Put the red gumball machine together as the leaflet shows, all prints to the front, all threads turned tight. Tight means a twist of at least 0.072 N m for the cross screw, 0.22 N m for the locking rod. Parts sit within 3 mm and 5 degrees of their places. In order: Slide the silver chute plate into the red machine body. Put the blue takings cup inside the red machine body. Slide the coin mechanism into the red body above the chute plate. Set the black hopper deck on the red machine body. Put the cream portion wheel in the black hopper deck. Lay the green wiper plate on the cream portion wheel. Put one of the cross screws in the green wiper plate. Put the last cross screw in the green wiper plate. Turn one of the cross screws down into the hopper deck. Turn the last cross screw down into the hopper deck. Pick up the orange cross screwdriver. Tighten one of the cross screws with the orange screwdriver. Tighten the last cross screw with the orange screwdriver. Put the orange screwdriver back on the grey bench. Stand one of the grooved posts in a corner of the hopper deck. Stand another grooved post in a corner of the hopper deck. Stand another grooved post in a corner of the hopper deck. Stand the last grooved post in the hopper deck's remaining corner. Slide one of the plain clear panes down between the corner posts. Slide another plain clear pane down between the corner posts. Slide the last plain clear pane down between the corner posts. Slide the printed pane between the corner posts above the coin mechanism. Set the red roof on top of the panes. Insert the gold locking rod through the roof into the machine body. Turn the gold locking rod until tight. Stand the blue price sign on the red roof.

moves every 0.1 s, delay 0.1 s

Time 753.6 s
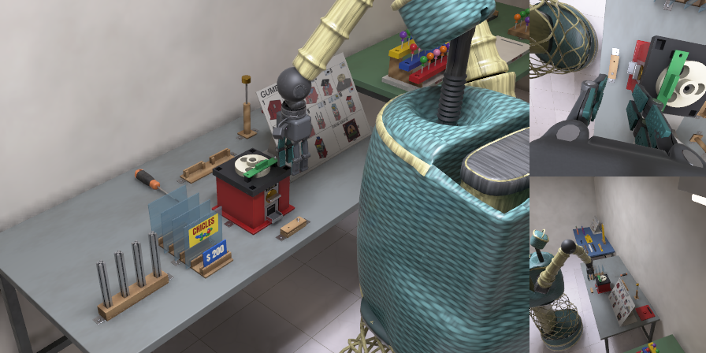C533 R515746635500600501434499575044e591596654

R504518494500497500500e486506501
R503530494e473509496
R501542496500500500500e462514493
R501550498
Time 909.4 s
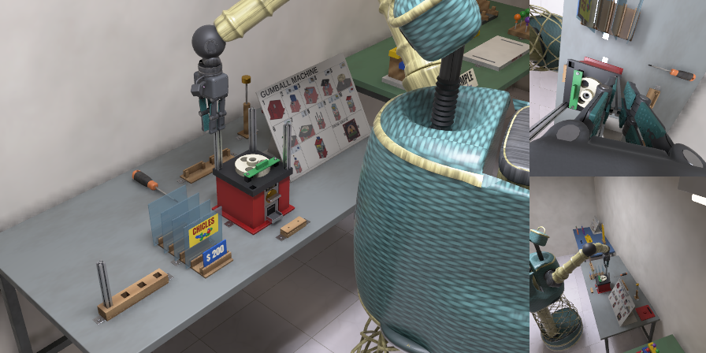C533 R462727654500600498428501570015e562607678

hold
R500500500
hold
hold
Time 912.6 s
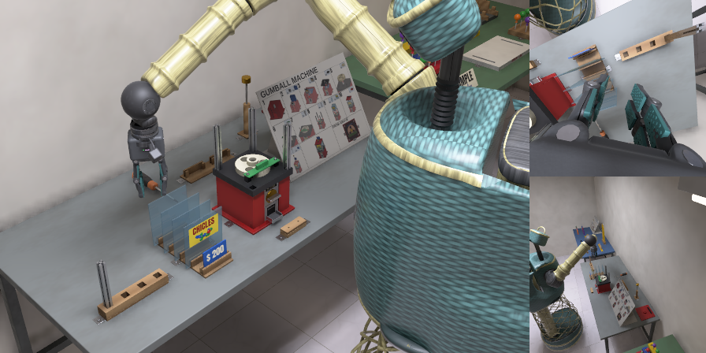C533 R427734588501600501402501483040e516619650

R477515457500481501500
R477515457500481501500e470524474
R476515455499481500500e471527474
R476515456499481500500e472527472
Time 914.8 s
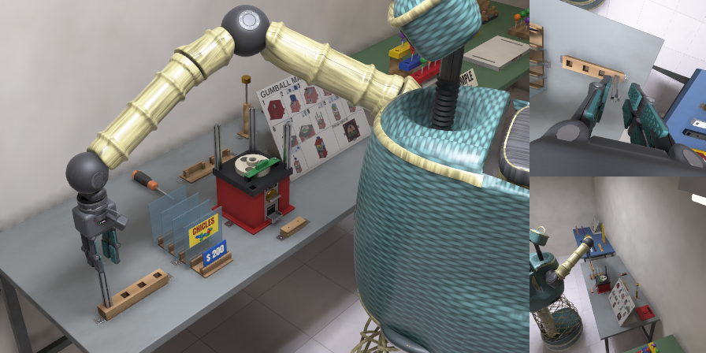C533 R404753547500600501431501428028e486647621

R501516499
R501511500
R500506500
hold
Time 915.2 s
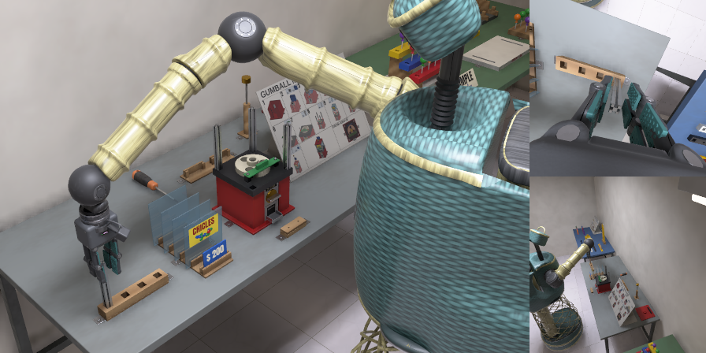C533 R405760547500600501431501428028e484650620

hold
R501499500499500500472
hold
R500500500500500500500
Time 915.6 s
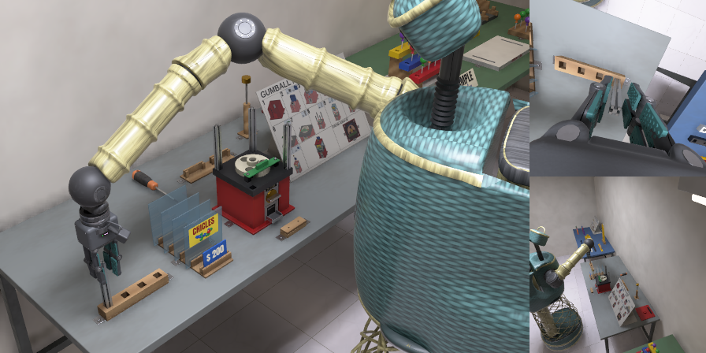C533 R405761547500600500431500428026e484651620

hold
hold
hold
R500489500
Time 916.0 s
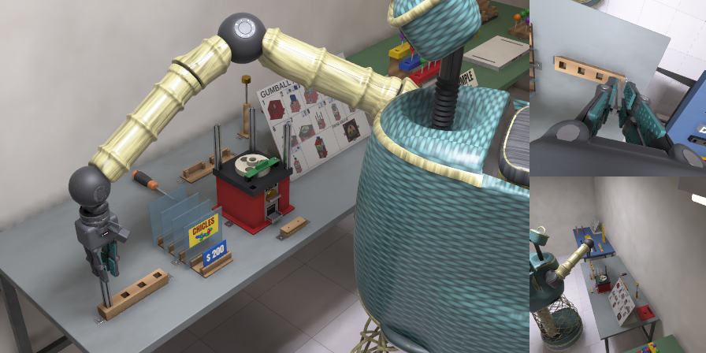C533 R405761547500600500431500428015e484651620

R501477501e506490505
R504466505500502500500e510483509
R509463511500505499500e513477512
R517464520500510498500e518473519
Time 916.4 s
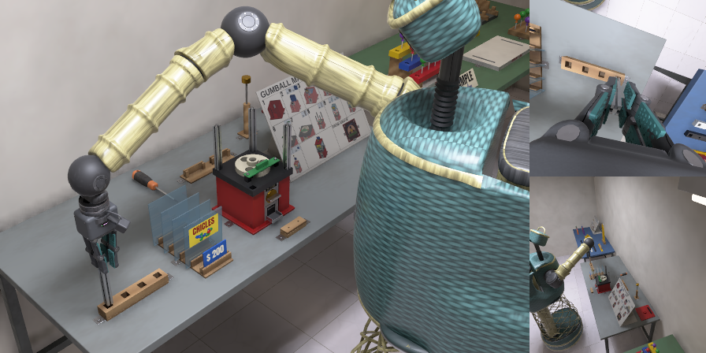C533 R405752547500600500430500429015e487646622

R526469528500515496500
R529471533499517496500
R530471534499517496500
R530472534499517496500
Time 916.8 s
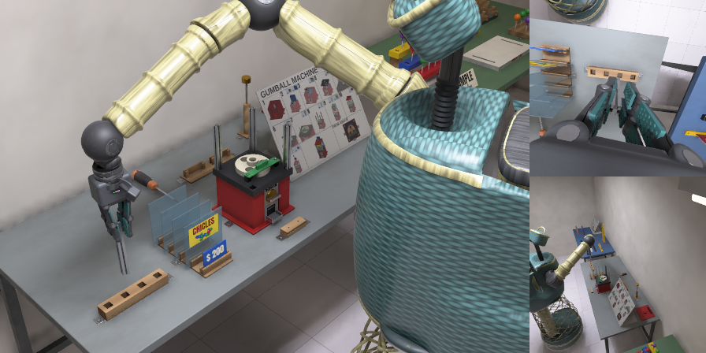C533 R417736561504600499415503447015e500630636

R529472534499517496500e530477531
R529472536499517496500e532479532
R530472536499518495500e534479530
R530472534498518496500e536480529
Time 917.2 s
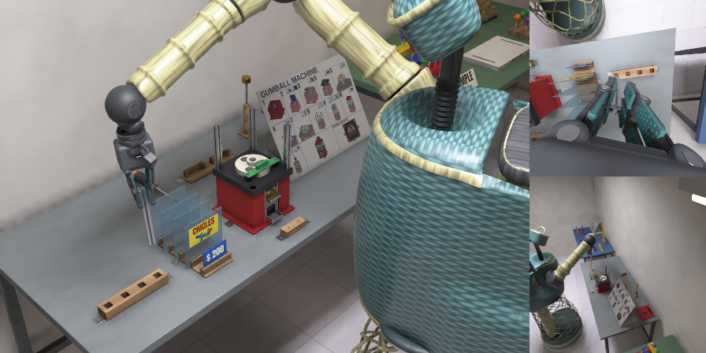C533 R428725574507600496406506467015e511622646

R529472534498517496500e538481528
R530472535498517496500e540483528
R530472534498517497500e542485527
R530473534498517497500e543486526
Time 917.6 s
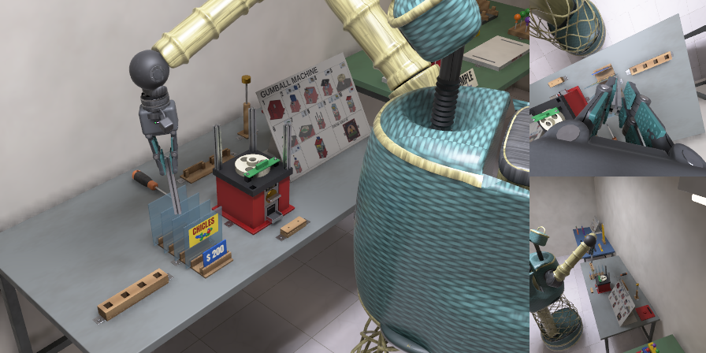C533 R441713589510599490401510493015e528613659

R530473534498517497500e544488525
R529472534497517497500
R529472535497517497500
R529472535497517497500
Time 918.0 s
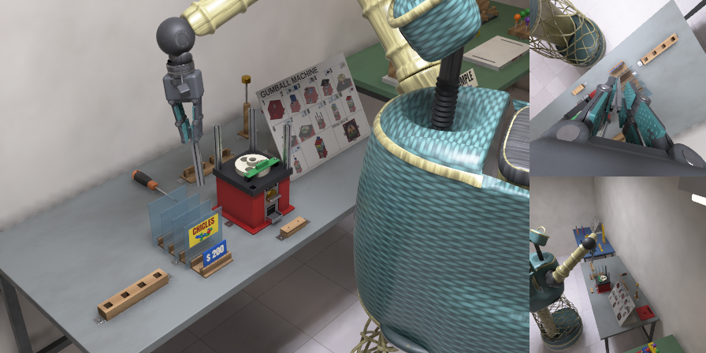C533 R454701604510598483403513518015e549608670

R529473534497517497500
R530474534497517498500
R531477536497517498500e552501521
R532484538497517498500e552506522
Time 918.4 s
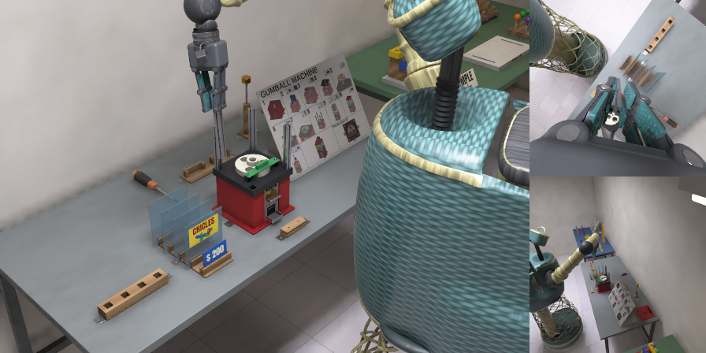C533 R468689619507597476411517542015e571605679

R532493538497517499500e551509521
R528505533497516499500e544512519
R522517526498513499500e531514516
R513532516499507499500
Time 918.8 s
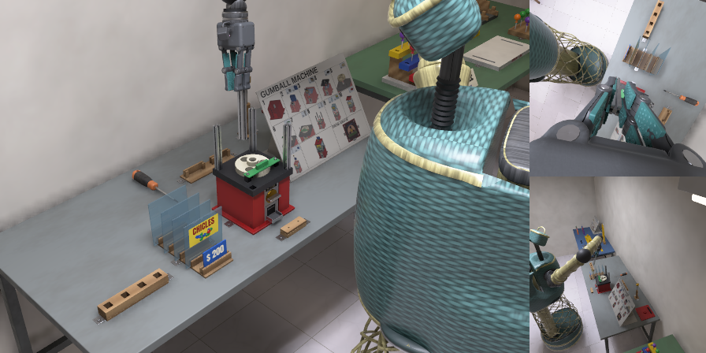C533 R483687636501595469426521564015e596611691

R506544508
R502550502
R500551500
R500547499e484512508
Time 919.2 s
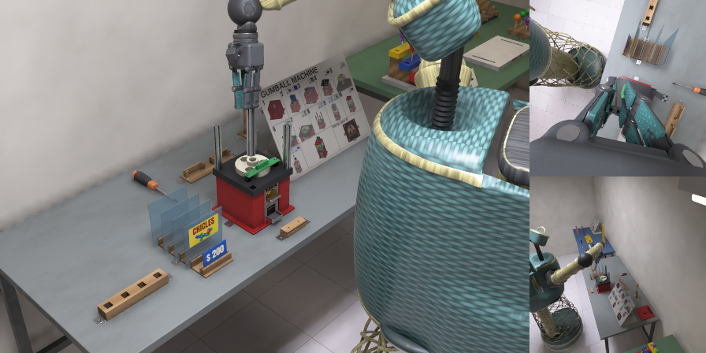C533 R485704640501595468428523566015e595615694

R500541500e486512508
R500530500e489508505
R500518499e492504502
R500508499e496501500
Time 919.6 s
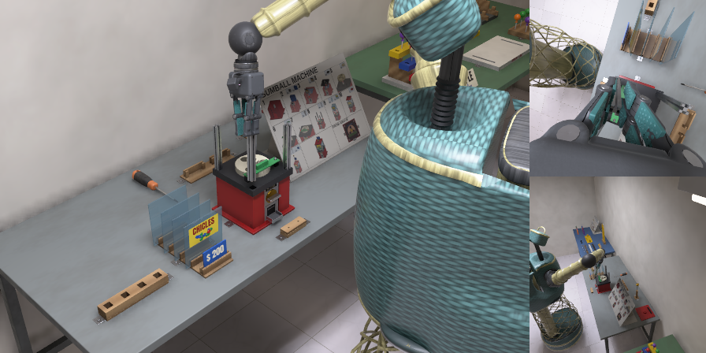C533 R485722640500595468428522566015e588619697

R500502499e499501500
hold
hold
hold
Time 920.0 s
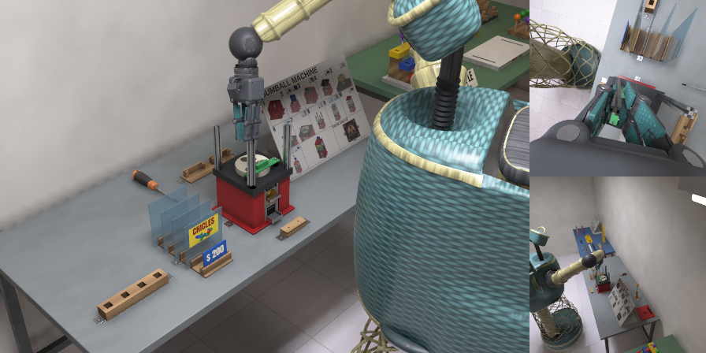C533 R485724640500595469428522566015e587620697

hold
hold
R501500500
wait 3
R501502501
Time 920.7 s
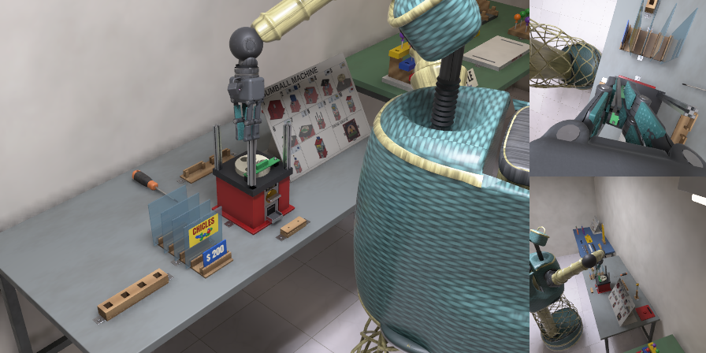C533 R485724640500595468428522566015e588620697

R503504503500500499500
R502504502
R500503501
R500503500
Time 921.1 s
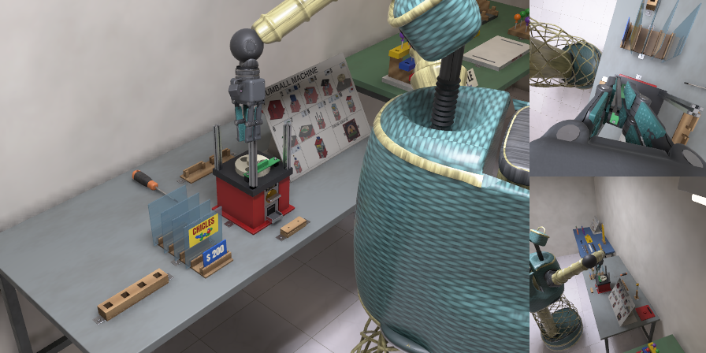C533 R486726641501595468429523566015e588620698

R500503499
R500502500
R500500501
R500500503
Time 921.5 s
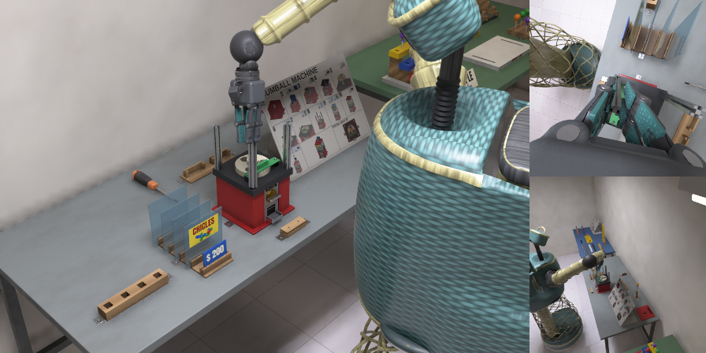C533 R486727641501595468429523566015e587621698

R500499503501500500500
R500498497505500500500
R500498490510500500500
R500498482514500500500
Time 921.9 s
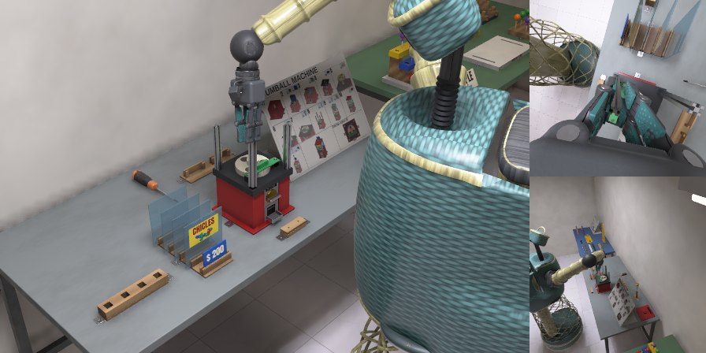C533 R486727641501596472429520567015e587619697

R500499479515500500500
R500501478516500500500
R500502479515500500500e474467455
R500502486509500500500e485483474
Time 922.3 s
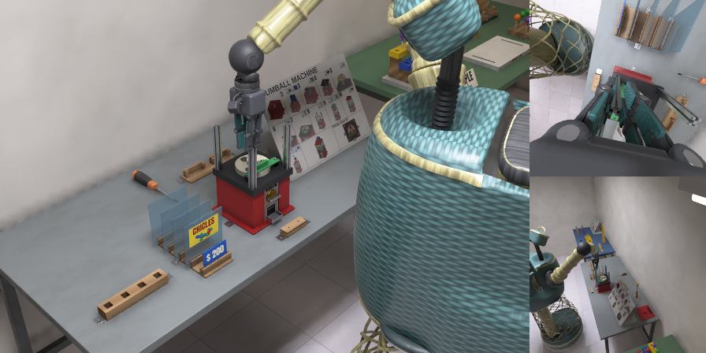C533 R486727632501600496429504570015e577603679

Re496495492
hold
R500500500498500500500
hold
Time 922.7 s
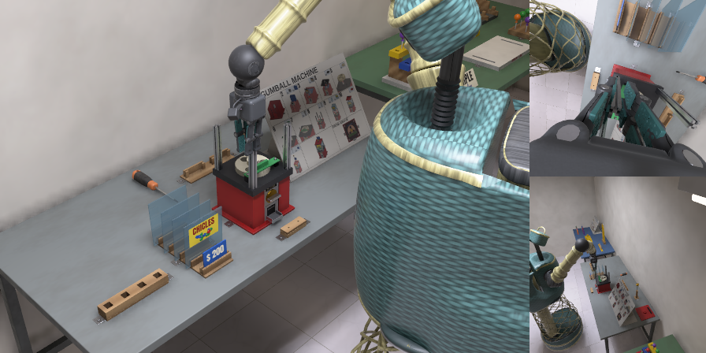C533 R486728630500600500429500570015e573598672

R500500499
R500503501
R500507502
R500507501
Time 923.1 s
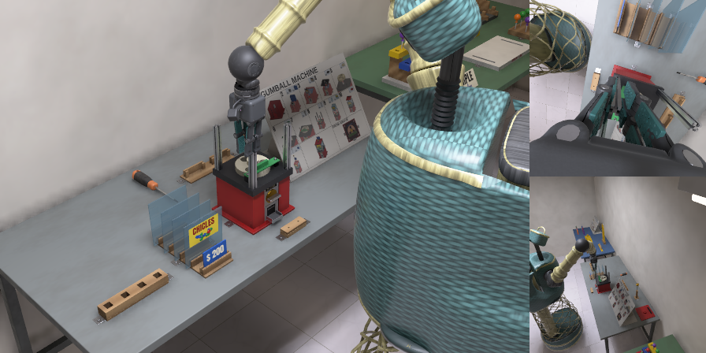C533 R486729630501600500429501570015e572599672

R500505500
hold
hold
hold
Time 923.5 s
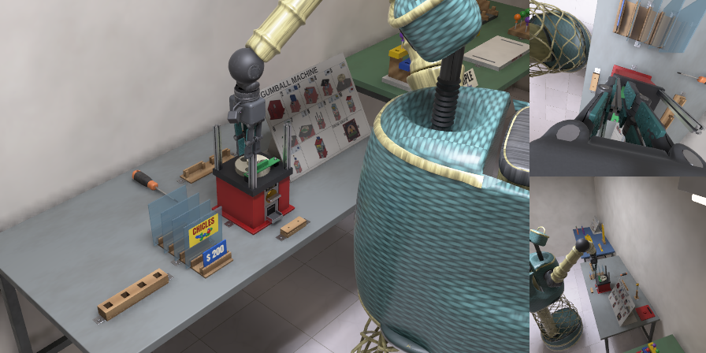C533 R486730630500600500429501570015e571599672

R501501500500500500512
R501499500
R500489499
R499478499500500500523
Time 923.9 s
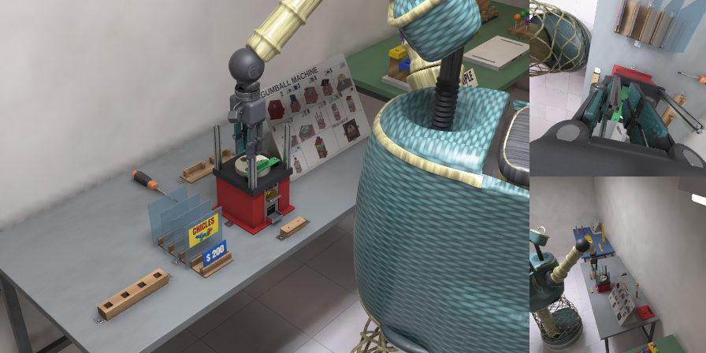C533 R486729630501600500429501570028e572599673

R496472499
R491473499
R478482497
R466494495e473502493
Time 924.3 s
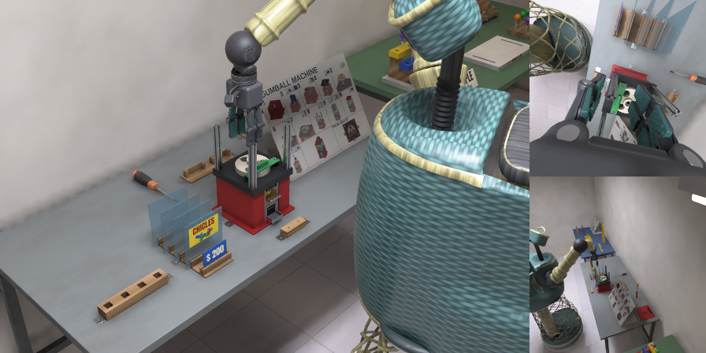C533 R483718630500600499429500570050e577597672

R456504494e460507492
R451511493e454510490
R454520494e452513489
R458529494501500501500e452516491
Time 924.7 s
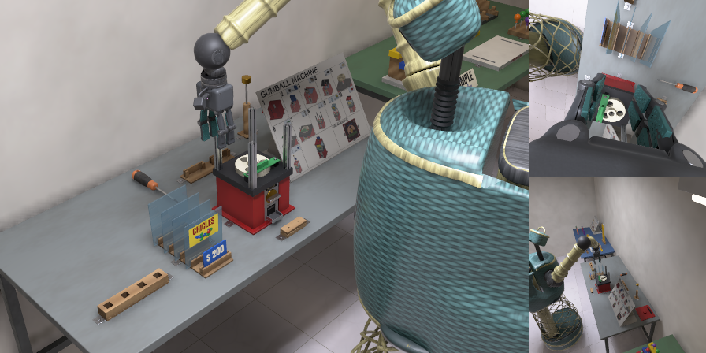C533 R464720627501600499429501570050e561599668

R462536494e454520492
R464539494500499501500e455522491
R465540495e457524491
R466539496e459525491
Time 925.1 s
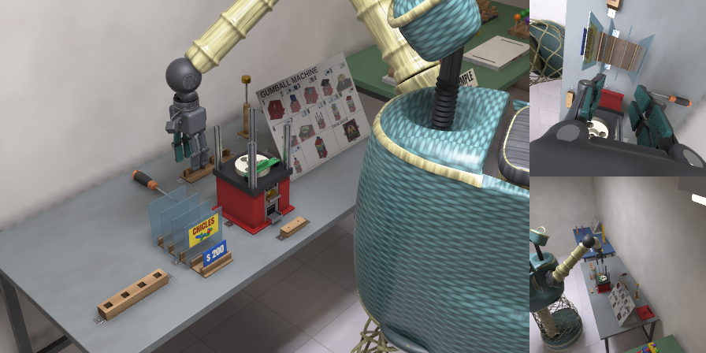C533 R445738624501600500428501569050e535611663

R468536496e463525491
R473532496e469523492
R483524498e479517495
R492516499e489509497
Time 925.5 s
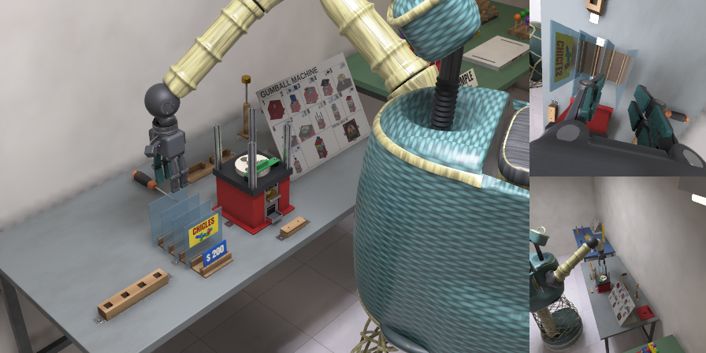C533 R434751623501600500428501569050e523619660

R497508500e496503499
Re499501500
hold
hold
hold
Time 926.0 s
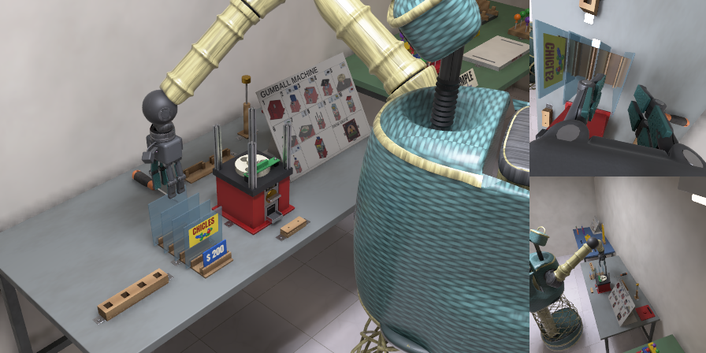C533 R432754623500600500428500569050e520622659

R501500500
hold
hold
hold
R497506501500501500474
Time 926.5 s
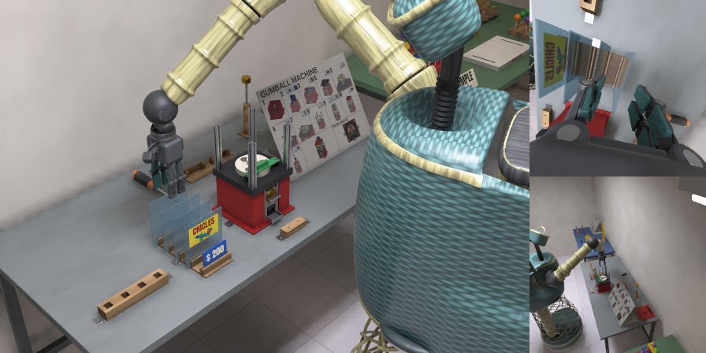C533 R433754623500600500428500569050e520622659

R495513502
R496519501
R498519501
R499515501
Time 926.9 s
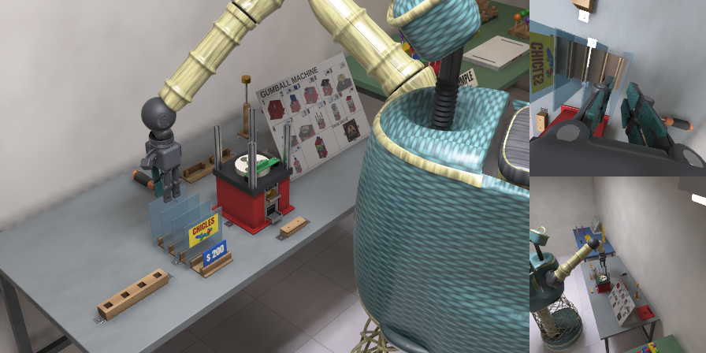C533 R431761624501600500429501570024e517625659

R500511500
hold
hold
R500499499
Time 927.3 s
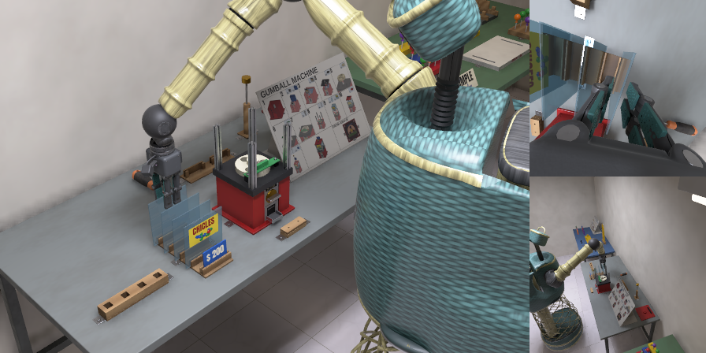C533 R431765624500600500429500570024e514627658

R500500499500500501476
hold
hold
hold
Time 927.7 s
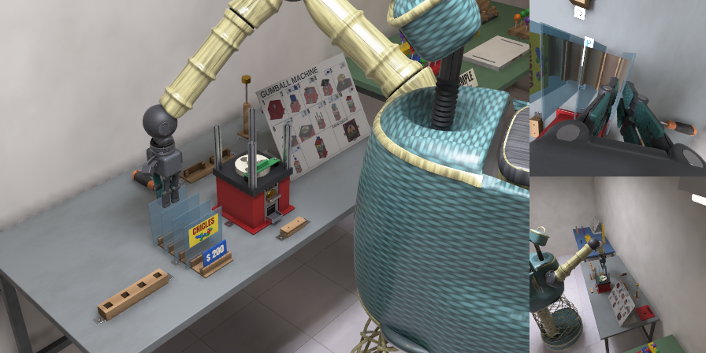C533 R431765624500600500429500570002e515627658

hold
hold
R500500501501500500500
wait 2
R500489500
R499477500e510490502
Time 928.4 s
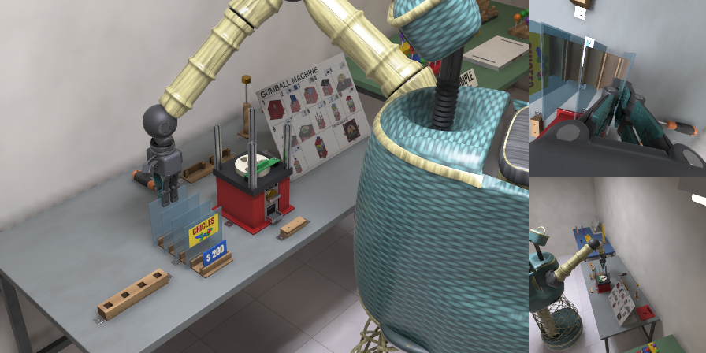C533 R431764624500600500429500570003e515626658

R499464500
R500457500
R500451498
R500449499
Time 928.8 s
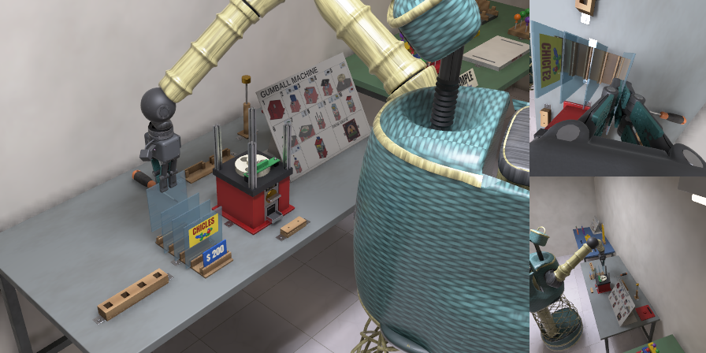C533 R431750624499600501429499570003e521620659

R501449501e522483504
R503449503
R507451508
R511452510
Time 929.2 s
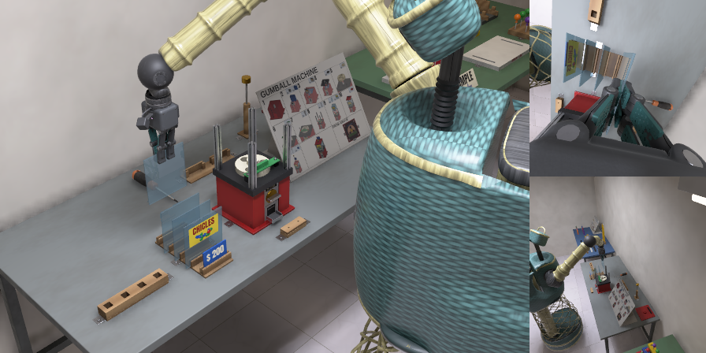C533 R432728624499600501429499570003e531612660

R515453513
R517455516e531487511
R518456518
R519458520
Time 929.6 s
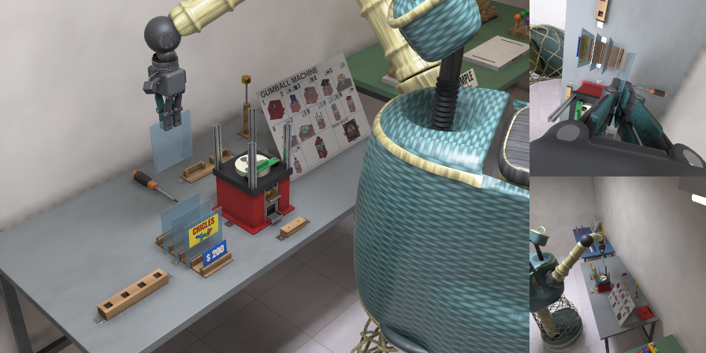C533 R438707630499600501429499570003e545604663

R523463523
R528470527
R533481532e539499521
R535491535
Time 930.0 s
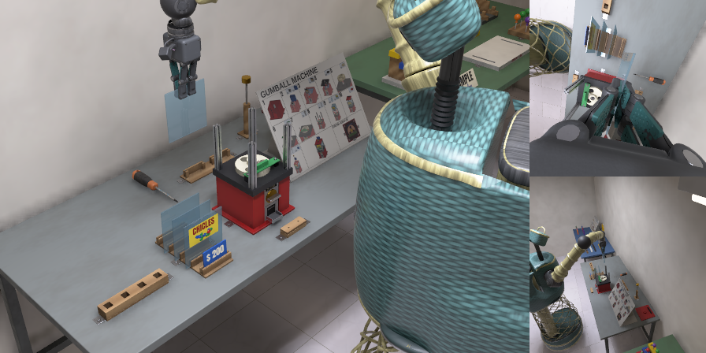C533 R448690640499600501429499570003e561599668

R536497536
R536498535500500499500
R534498533e538509521
R533499532
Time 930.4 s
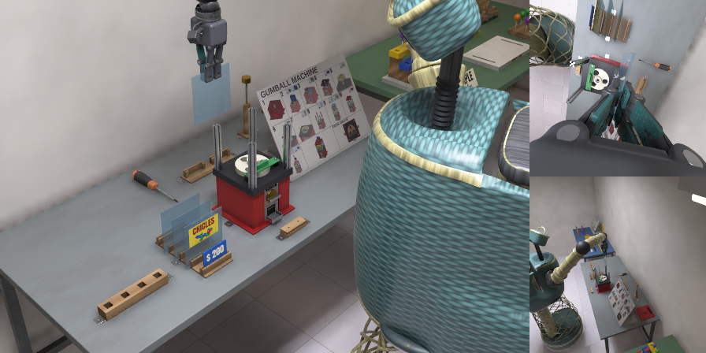C533 R466687658499600500429499570003e583602680

R526505526
R517509517
R508512508
R502513502
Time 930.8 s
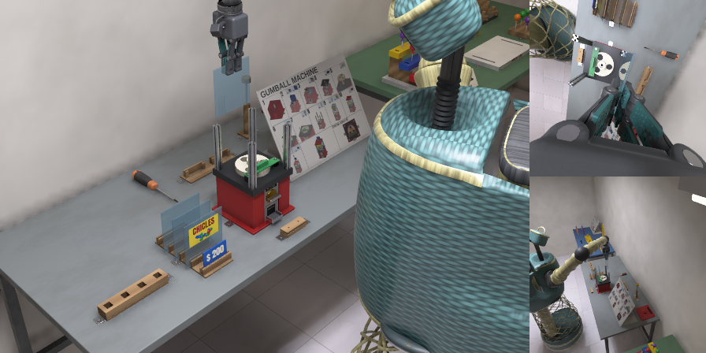C533 R475689667499600500429500570003e592605685

R500509500
hold
hold
hold
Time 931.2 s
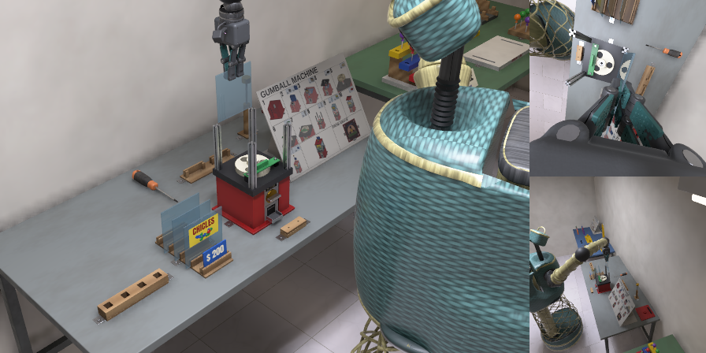C533 R476693668500600500429500570003e591606685

hold
hold
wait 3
R500499499499500502500
R501499500497500504500
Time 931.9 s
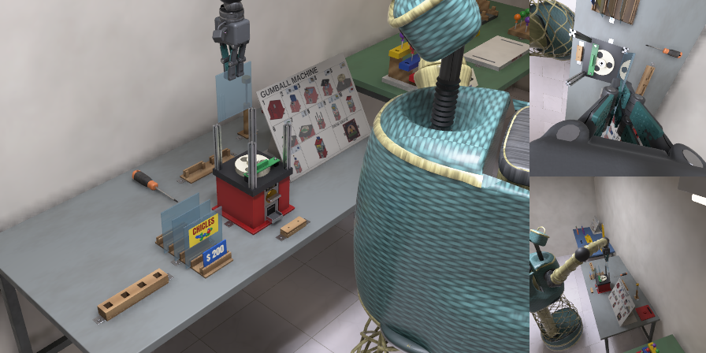C533 R476693668500600500429500570003e592606685

hold
R501502500
R500504499
R500505499
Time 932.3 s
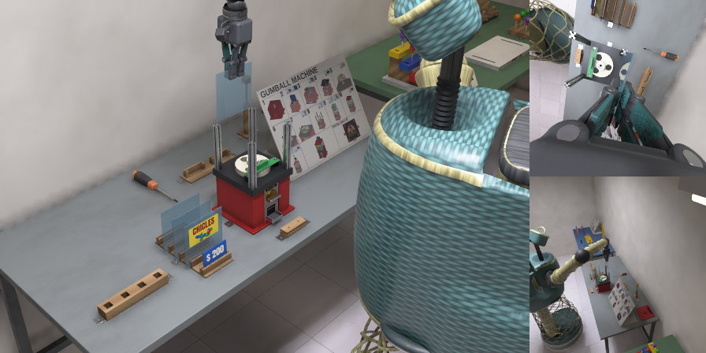C533 R476693668496600498429499570003e594607687

R502503501
R503501503
hold
R500500500
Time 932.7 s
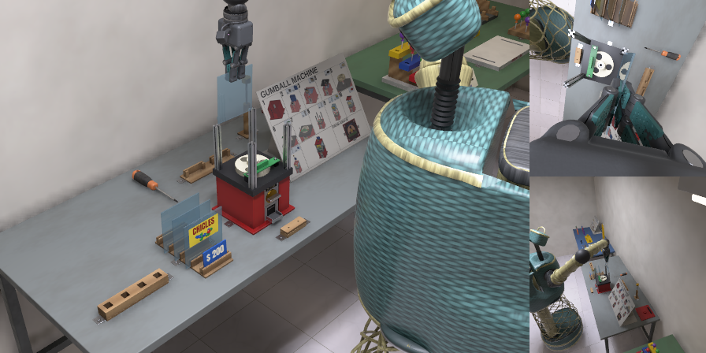C533 R477695669496600498429499570003e595608688

R498502498501500500500e497501501
R498503497502500499500
R497504497502500498500
R496503496502500498500
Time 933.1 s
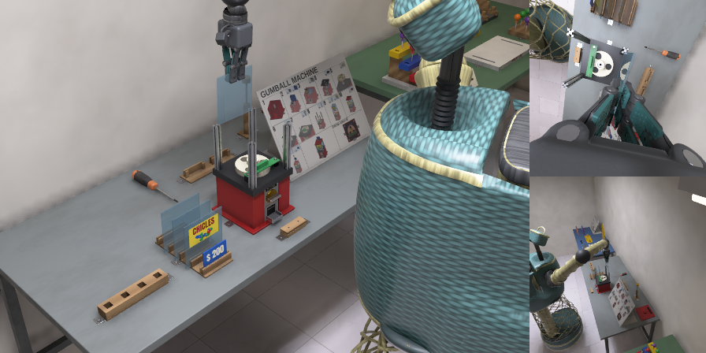C533 R477696669497600499429498570003e593608688

hold
hold
hold
R500500499
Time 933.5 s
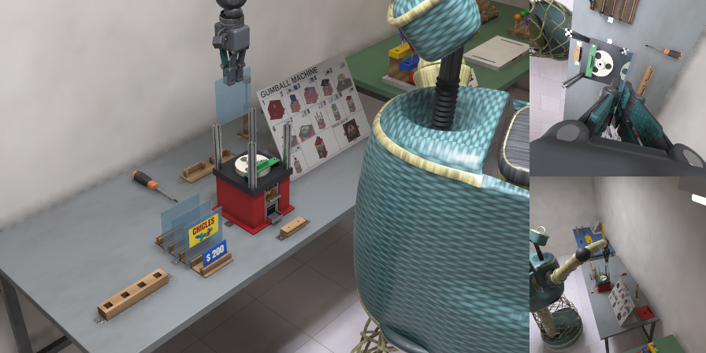C533 R476697668499600501428499570003e591607686

hold
hold
R500499499
hold
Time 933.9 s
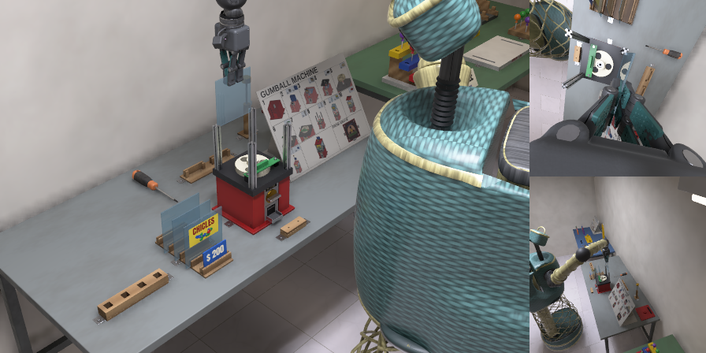C533 R476697667499600501428499570003e591607686

hold
R500510499
R500521500
R500532500e491508506
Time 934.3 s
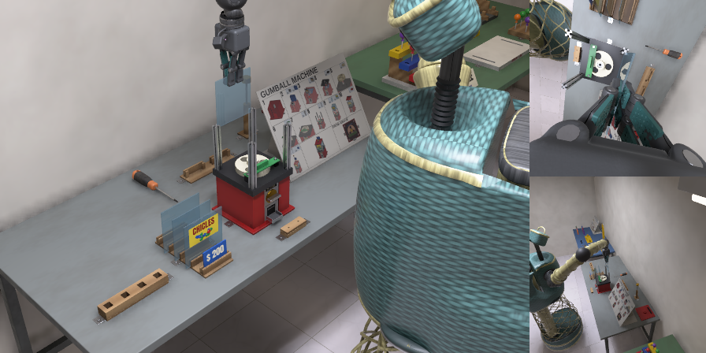C533 R476698667499600501428499570003e590607686

R500538499e488510507
R500540499e486510507
R500540499e485510506
R500538499e486510506
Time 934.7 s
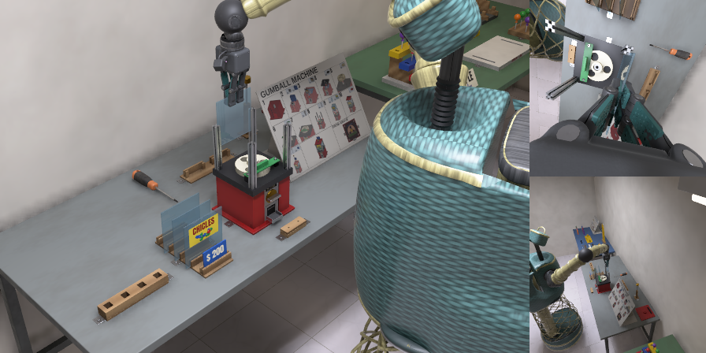C533 R475714667499600501429499570003e585611689

R500532500e487509505
R500522499e490506503
R500513499e494504502
R499506498e497502501
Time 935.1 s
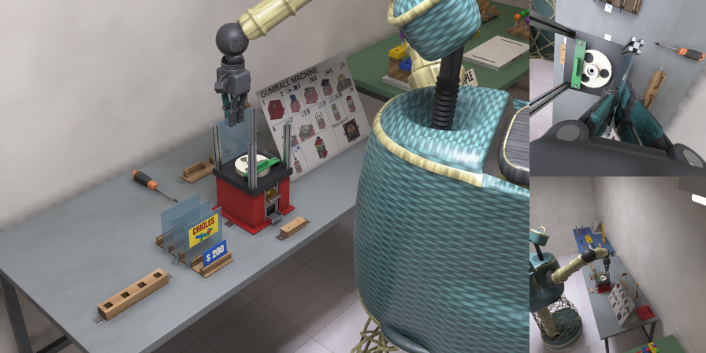C533 R475729668499600501429499570003e579614691

hold
hold
hold
R499501499500500500518
